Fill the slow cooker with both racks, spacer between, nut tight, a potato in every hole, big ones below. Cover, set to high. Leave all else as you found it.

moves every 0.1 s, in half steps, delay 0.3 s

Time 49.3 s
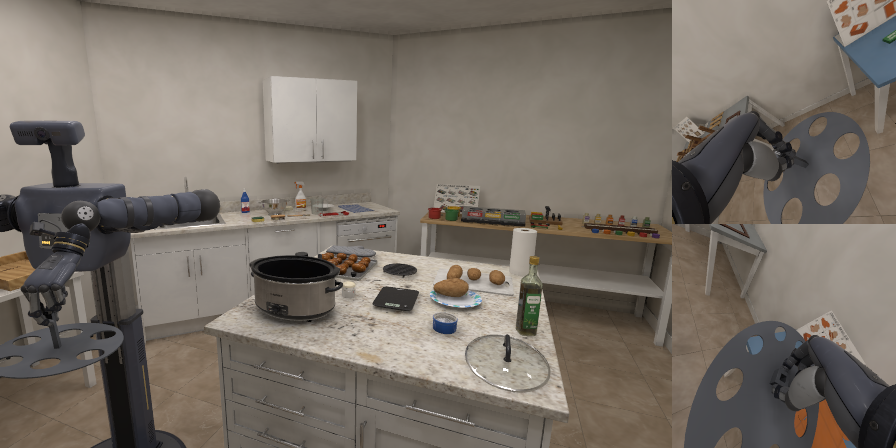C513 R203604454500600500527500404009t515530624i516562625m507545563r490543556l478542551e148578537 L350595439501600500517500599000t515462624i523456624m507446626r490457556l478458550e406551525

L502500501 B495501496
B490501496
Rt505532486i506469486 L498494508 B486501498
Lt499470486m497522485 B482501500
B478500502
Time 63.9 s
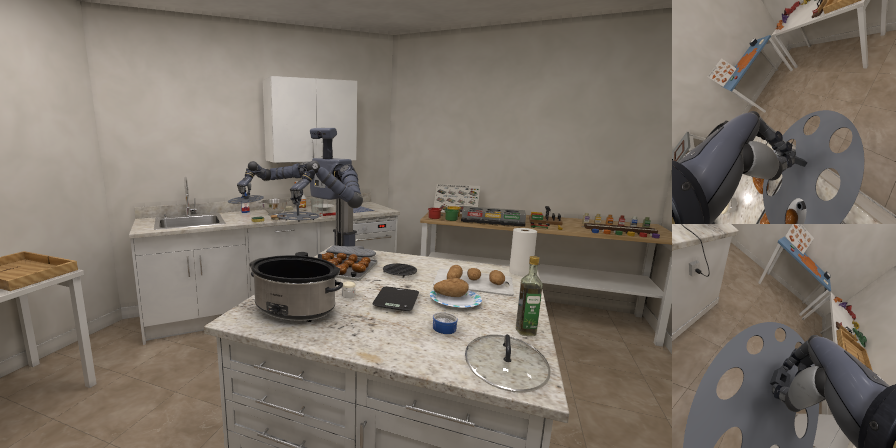C513 R351604904500600500453500412009t515530624i515562626m507545563r490543556l478542551e369578999 L447596792500600500580500559000t516462624i523455624m506446626r490457556l478458550e530596816

L597516503
L595516504e602494539
L592516505499500502500e579520548
L590516504e559540553
L595518504501498498500e550546557
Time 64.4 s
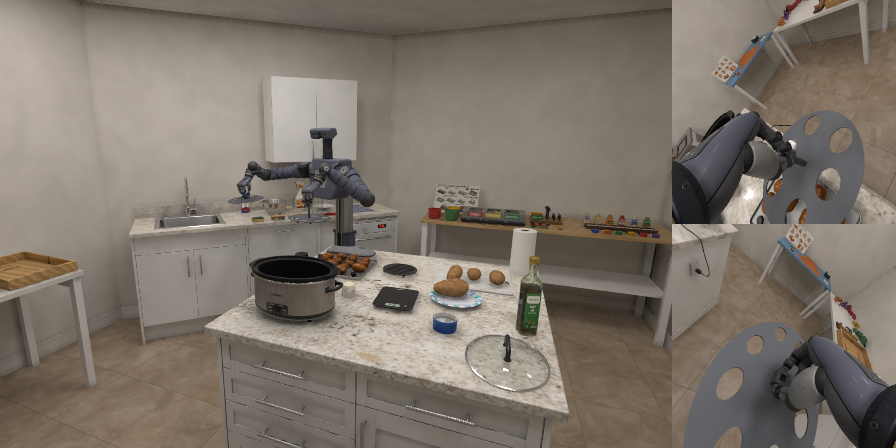C513 R351604904500600500453500412009t515530624i515562626m507545563r490543556l478542551e369578999 L466599792500600499580500560000t516462624i523455624m506446626r490457556l478458550e551594821

L599520504501498498500e540554562
L606520504
L606520504500498500500
L605520503
L604522505501498498500
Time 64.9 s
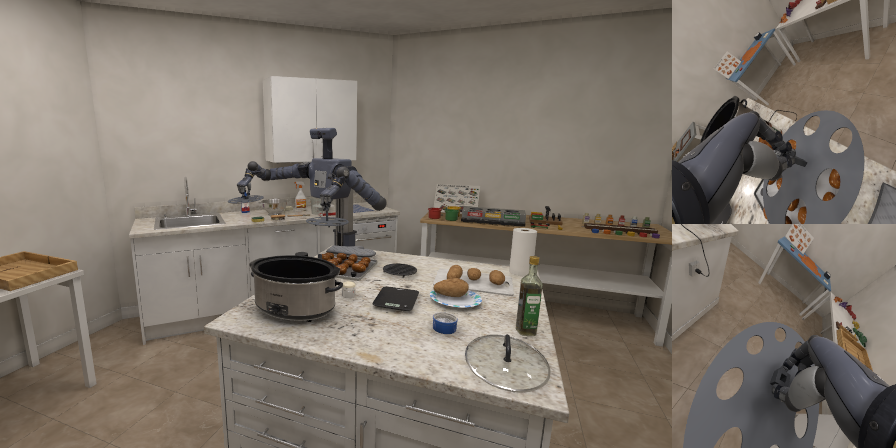C513 R351604904500600500453500412009t515530624i515562626m507545563r490543556l478542551e369578999 L491604793499600499579502561000t516462624i523455624m506446626r490457556l478458550e568605836

L604522505e524526558
L604522505501498498500e537510560
L604520505e538502559
L604520505500498500500e529502554
L604520505e533494554
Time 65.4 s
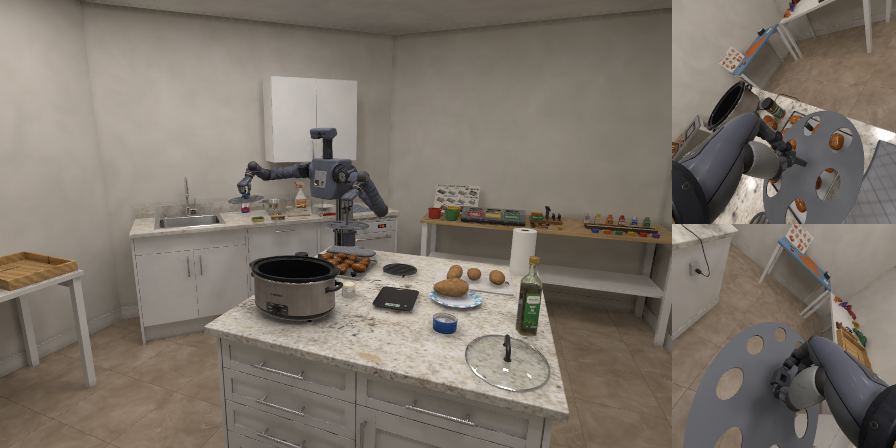C513 R351604904500600500453500412009t515530624i515562626m507545563r490543556l478542551e369578999 L519610794498600498579502562000t516462624i523455624m506446626r490457556l478458550e573617854

L604520505e530492548
L602520504e518496536
L602520504500498500500
L602520504e521486531
L602520504500498500500e530474531
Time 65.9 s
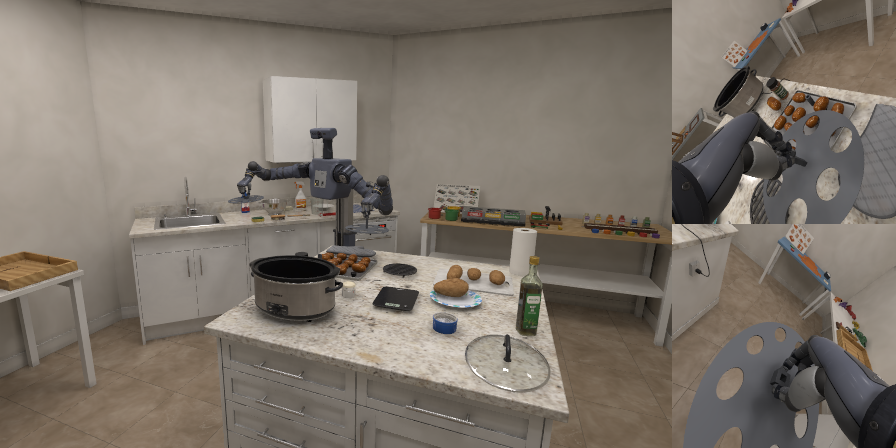C513 R351604904500600500453500412009t515530624i515562626m507545563r490543556l478542551e369578999 L548616795498600498578503563000t516462624i523455624m506446626r490457556l478458550e582617869

L601520505t500470486e524478523
L601524505
L593538503500498500500
L581556503
L562572504
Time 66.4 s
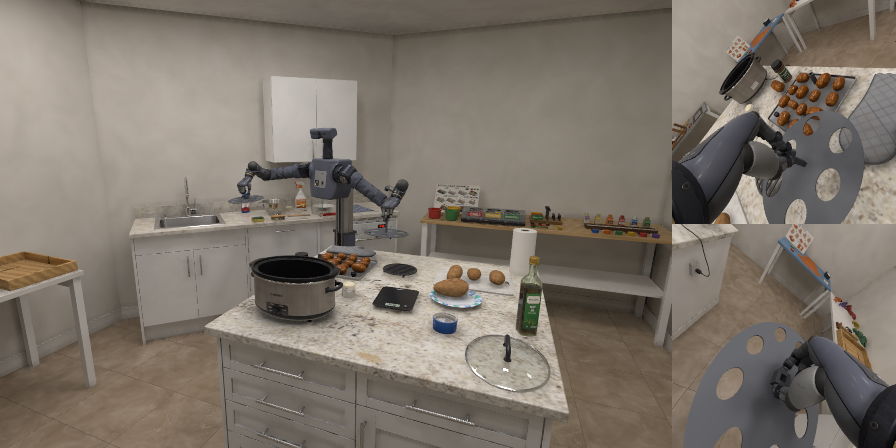C513 R351604904500600500453500412009t515530624i515562626m507545563r490543556l478542551e369578999 L576622795497600497577504564000t516462624i523455624m506446626r490457556l478458550e587613876

L540580502
L521574500
L506556501
L502532501
L499512502
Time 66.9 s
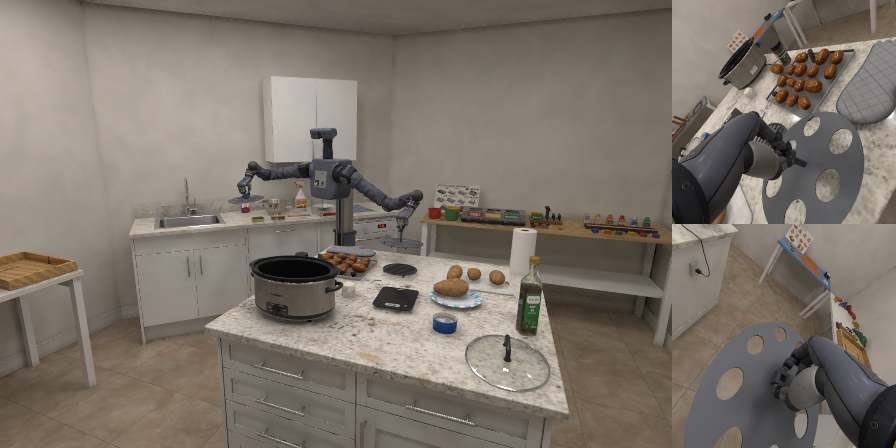C513 R351604904500600500453500412009t515530624i515562626m507545563r490543556l478542551e369578999 L595638796497600498576504564000t516462624i523455624m506446626r490457556l478458550e587614878

L499500502
hold
hold
hold
hold
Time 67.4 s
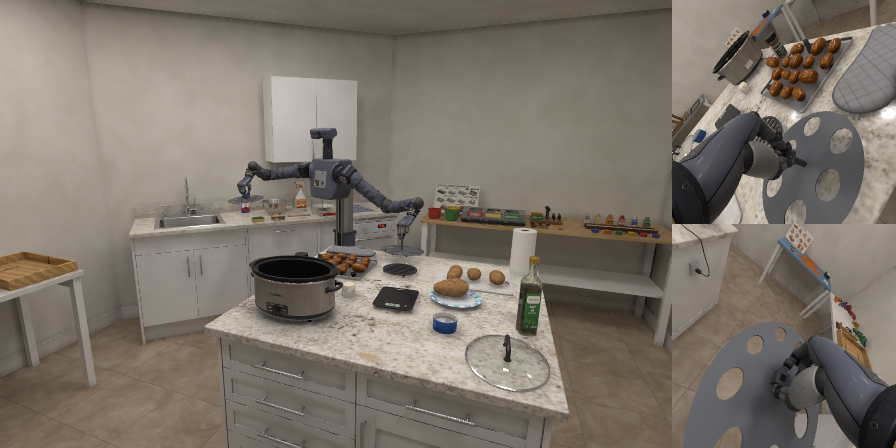C513 R351604904500600500453500412009t515530624i515562626m507545563r490543556l478542551e369578999 L596647796497600498576504564000t516462624i523455624m506446626r490457556l478458550e586616879

L498498499
hold
hold
hold
L496510502
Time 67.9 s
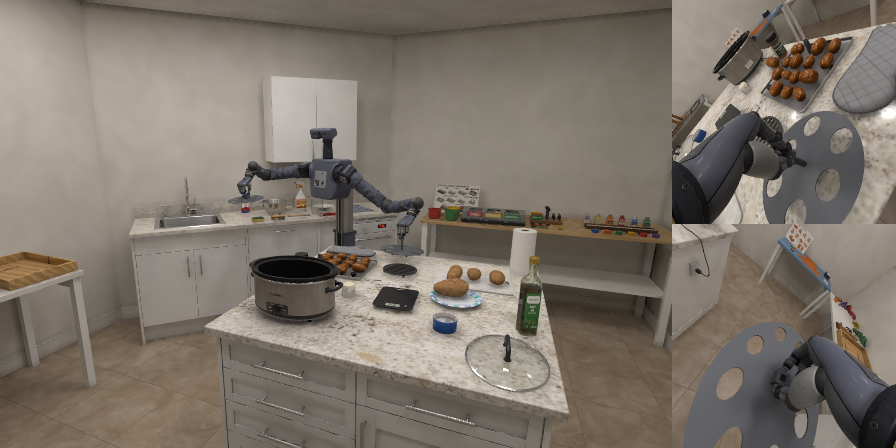C513 R351604904500600500453500412009t515530624i515562626m507545563r490543556l478542551e369578999 L596647796497600498576504564000t516462624i523455624m506446626r490457556l478458550e586616879

L494524503497500501500
L491532504497502501500
L491532504
L495526501
L499520502
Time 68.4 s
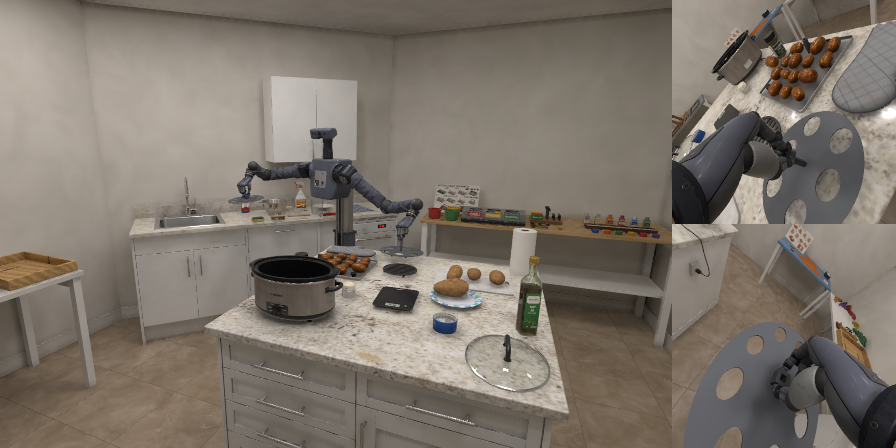C513 R351604904500600500453500412009t515530624i515562626m507545563r490543556l478542551e369578999 L595650796497600497576504564000t516462624i523455624m506446626r490457556l478458550e585618880

L499516502
L499514502t499477490i496509495m499517490
L500508500t499492497i499503498m500506497
Lt500501500i500499500m500499500
Lt500502500i499497501m500498500
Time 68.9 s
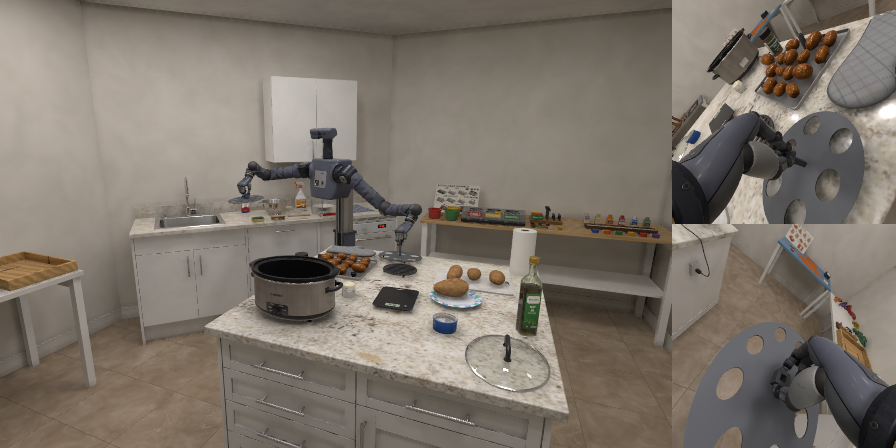C513 R351604904500600500453500412009t515530624i515562626m507545563r490543556l478542551e369578999 L594657796497600496577505564000t516462624i523455624m506446626r490457556l478458550e583620880

Lt500503500i499497501m500497500
Lt500504500i499496501m500496500
L502500501t500511499i500479501m500488499r500502504l500502504
Lt499517500i500470500m500483499r500501504l500501503
Lt499512500i500477500m500487500r500502507l501502506
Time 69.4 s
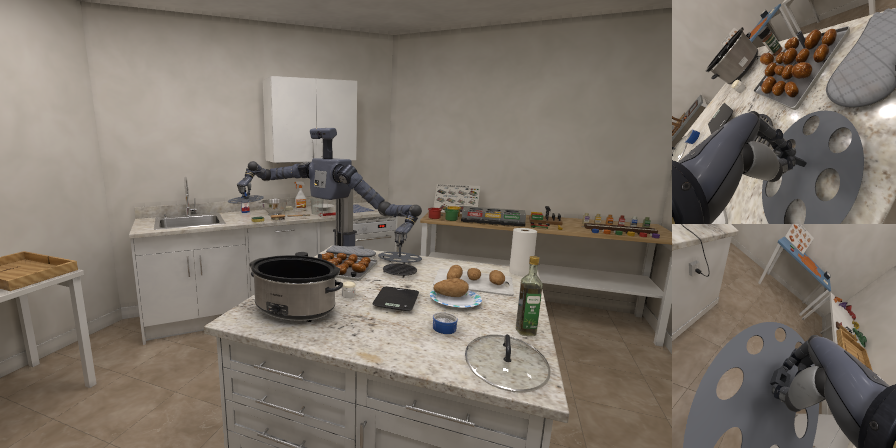C513 R351604904500600500453500412009t515530624i515562626m507545563r490543556l478542551e369578999 L594658796497600496577505564002t516465624i524453624m506444626r490457556l478458550e582620880

Li500490499l500501503
Li500499500r500500504
Li500501500r500500502l500500502
Lt500499500r500500502
hold
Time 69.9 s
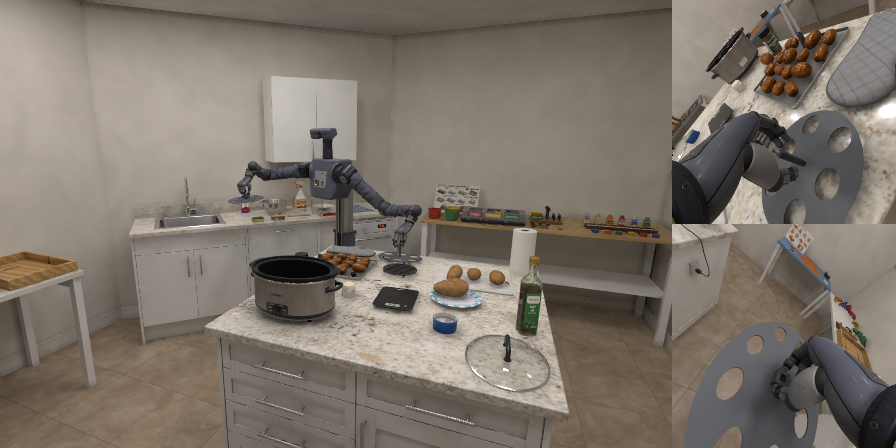C513 R351604904500600500453500412009t515530624i515562626m507545563r490543556l478542551e369578999 L594658796497600496577505564039t515480624i523425625m506427625r490459562l479460556e582620880

Lr500500502l500500502
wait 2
L500480500r500501500l501500501
L500458500
L500434500
L496422500500504500500t500501500m500499499
L467444493500524500500
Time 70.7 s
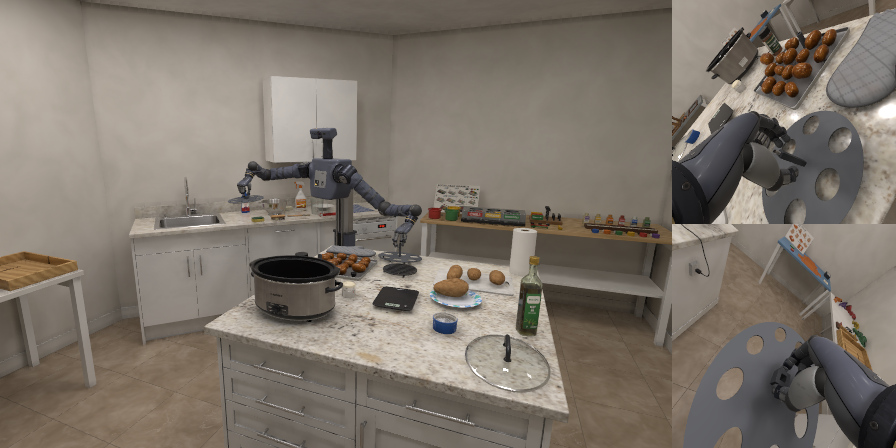C513 R351604904500600500453500412009t515530624i515562626m507545563r490543556l478542551e369578999 L594656796497600496577505564038t515480624i523426625m506427626r490459566l478461559e583620880

L437474482501542498500t500503500i500498500m500497500
L416494474501544498500
L406500471501538498500t500504500i500496500m500496500
L402500473501536498500
L402498473501536498500t500504500i500496500m500496500
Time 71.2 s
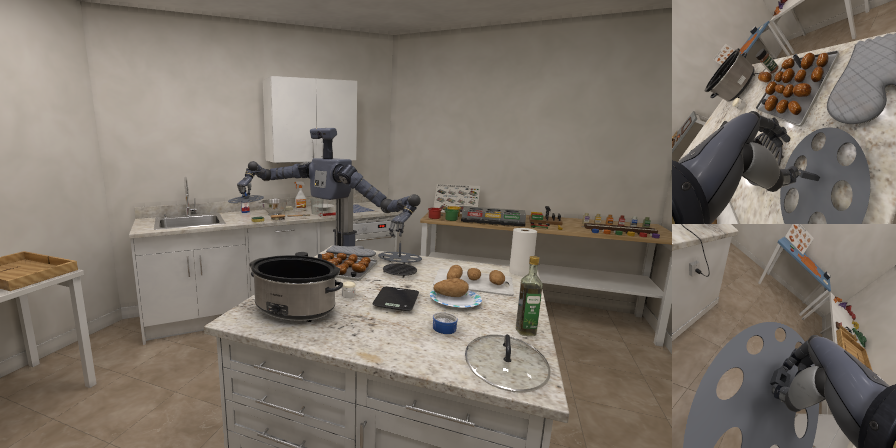C513 R351604904500600500453500412009t515530624i515562626m507545563r490543556l478542551e369578999 L587642795497600497586504550040t515481624i523426625m506426625r490460566l479461560e586615876

L402498473500536500500
L402498473500536500500t500504500i500496500m500497500
L402500473500536500500m500498500
L403502472500536500500t500503500i500497500m500497500
L405510473500536500500t500503500i500498500m500497500
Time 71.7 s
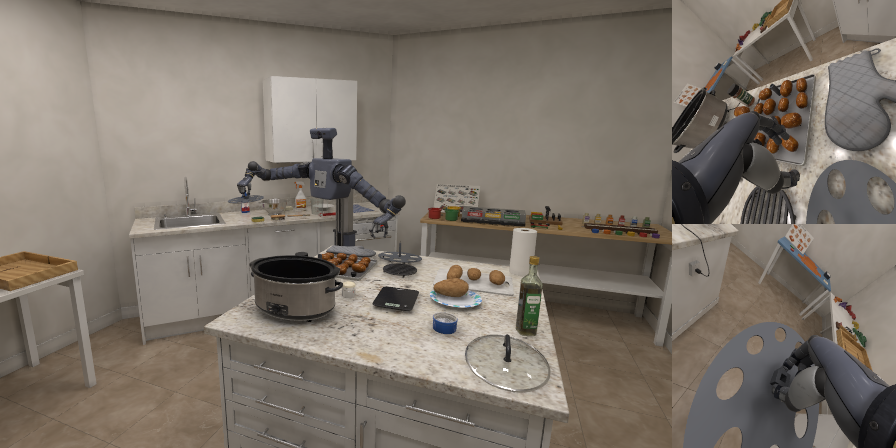C513 R351604904500600500453500412009t515530624i515562626m507545563r490543556l478542551e369578999 L560642787499600498599502517050t515486624i523421625m506420625r490460566l479461560e582614863

L410522476500534500500i500497500
L426542480500532500500
L447560483500528500500
L468558491500518500500
L484542495499510502500
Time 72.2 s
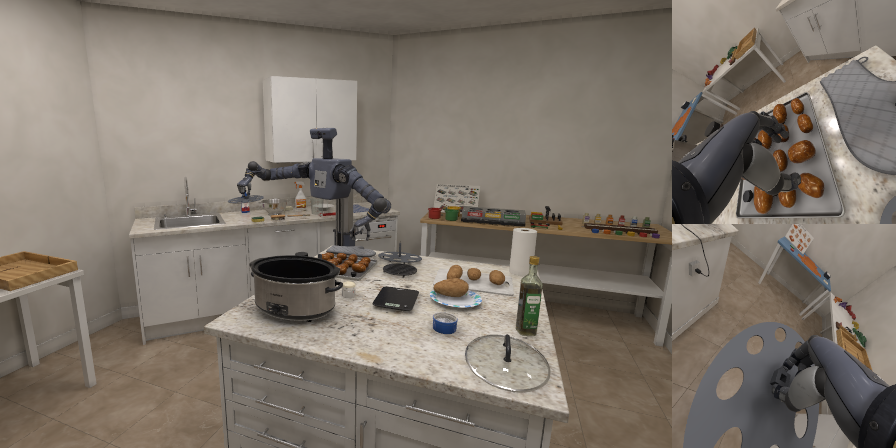C513 R351604904500600500453500412009t515530624i515562626m507545563r490543556l478542551e369578999 L534644780500600500598500482058t514490624i524417625m506417625r490460566l479461560e575609847

L496522500
hold
hold
hold
L500518500500498500500
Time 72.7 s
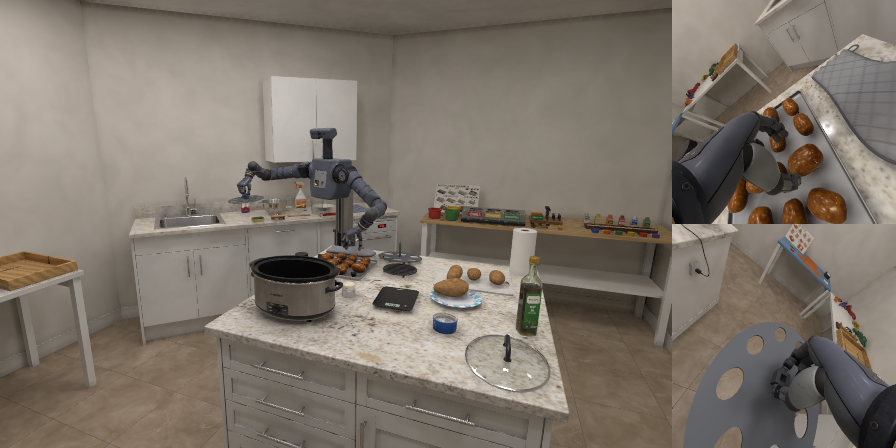C513 R351604904500600500453500412009t515530624i515562626m507545563r490543556l478542551e369578999 L525656777500600500594500467059t514490624i524416625m506416625r490460566l479461560e568610841

L500538500500496500500e498508503
L499556502500496500500
L500562500500496500500
L500554500
L500538500
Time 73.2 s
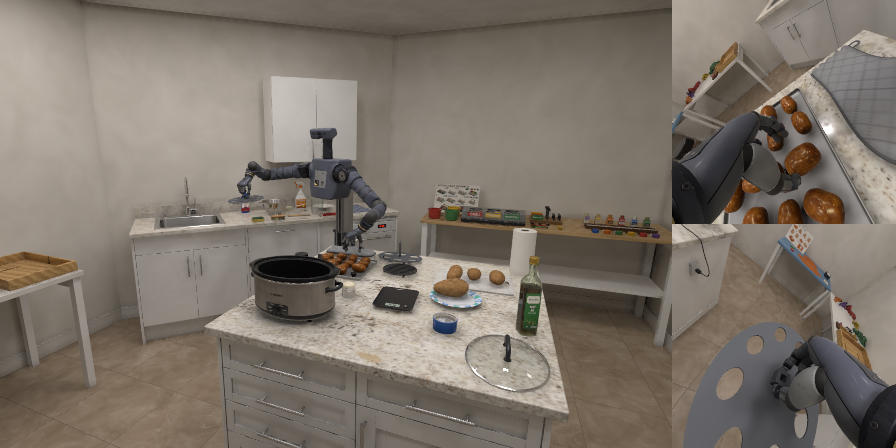C513 R351604904500600500453500412009t515530624i515562626m507545563r490543556l478542551e369578999 L525660778500600500595500469059t514490624i524415625m506416625r490460566l479461560e568611841

L500520500
hold
L502500501
Lt501495500i500505500m500504500
Lt501487500i500512500m500512500
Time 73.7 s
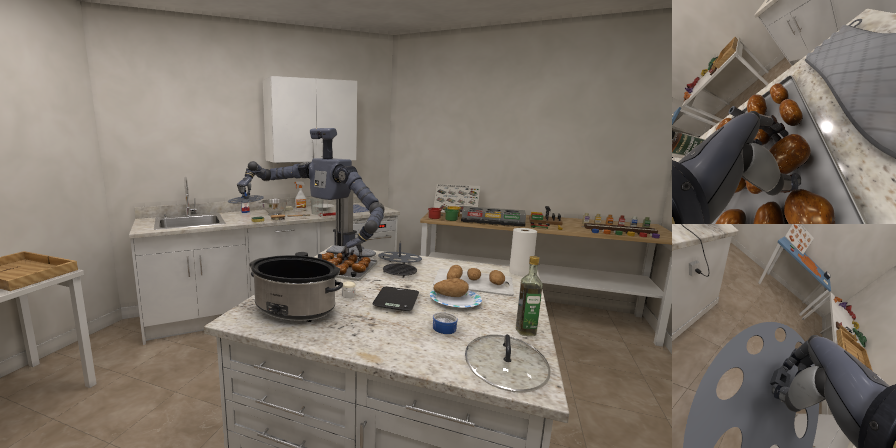C513 R351604904500600500453500412009t515530624i515562626m507545563r490543556l478542551e369578999 L525673777500600500595500470059t514490624i524415625m506416625r490460566l479461560e564615842

Li500512500
Lt500489500i500512500m500512500
Lt500498500i500501500m500500499
Lt500490498i499502499m500502498r500499498l500500498
Lt501482497i499505499m500504498r500500497
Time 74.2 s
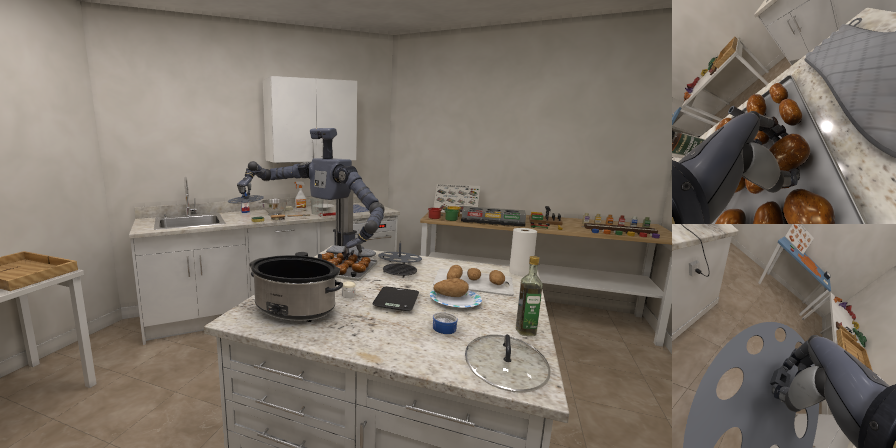C513 R351604904500600500453500412009t515530624i515562626m507545563r490543556l478542551e369578999 L525673778500600500595500470045t515484625i524423625m506424626r490460566l479461560e565615842

Lt502482496i499507499m500507498l500500497
L500498500t502483497i499510499m500510498r500500497
L499486502i499511499r500500497l501500498
L499472502r500500497l501499498
L502460501t501483497r500500497l501499498
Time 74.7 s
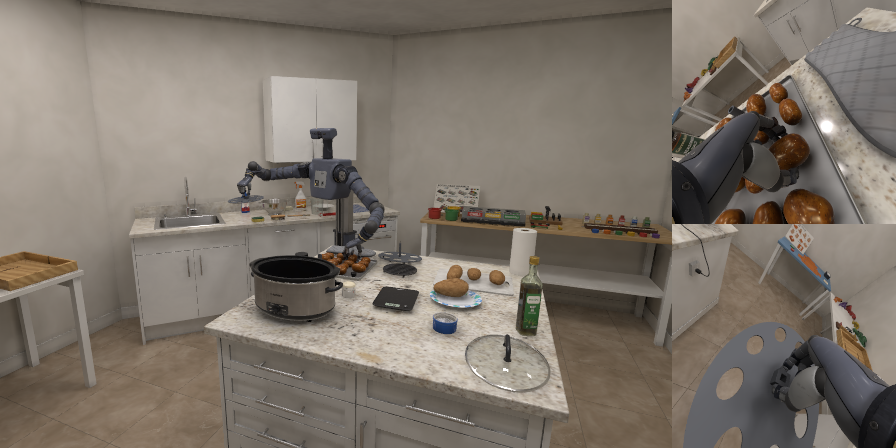C513 R351604904500600500453500412009t515530624i515562626m507545563r490543556l478542551e369578999 L525673777500600500595500470043t515482624i524423625m506423625r490460564l479461558e565615842

L502454501
L500460500r500499497l500500498
L500472500
L502486501l500500498
hold
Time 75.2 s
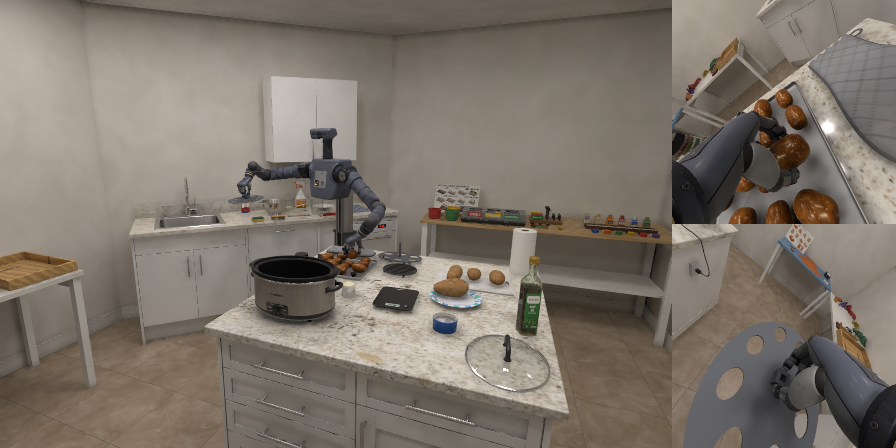C513 R351604904500600500453500412009t515530624i515562626m507545563r490543556l478542551e369578999 L525665778500600500596500470043t515482624i523424626m506425625r491460560l479460554e567613842

L500498500r499499499l500499498
hold
L502496501500498500500
L505480503500494500500r500499499
L511460504500486500500
L525438510500474500500
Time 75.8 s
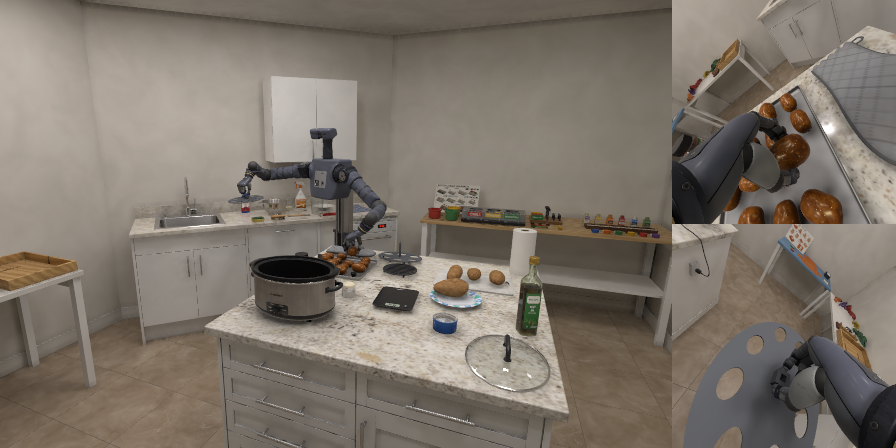C513 R351604904500600500453500412009t515530624i515562626m507545563r490543556l478542551e369578999 L525661778500600500596500470043t515482624i523424626m506425625r490459557l479459551e568612842

L538428515500462500500
L552434521500452500500
L566450526500444500500
L572468528501440498500
L575484527501440498500
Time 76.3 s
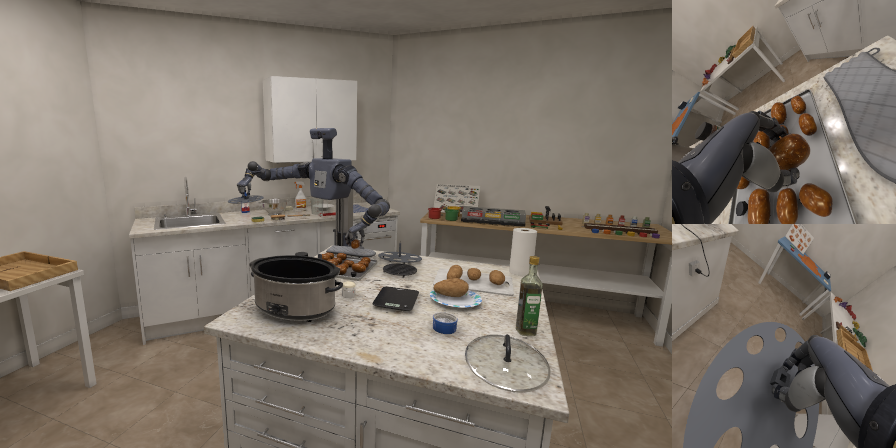C513 R351604904500600500453500412009t515530624i515562626m507545563r490543556l478542551e369578999 L530649779500600500599500489043t515482624i523424626m506425625r490458556l478459551e575611848

L576494528500440500500
L578498529500440500500
L578500529500442500500
L576504528500442500500
L572522528501442498500
